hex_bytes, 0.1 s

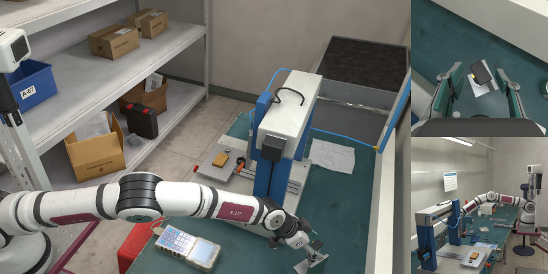R 331 866 572, 66 74 9, 14 -1 -99, 60. Camera 1753, 0 61 79, 100 0 0

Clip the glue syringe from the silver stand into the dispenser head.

8057FB7FB7757FF8A07FB
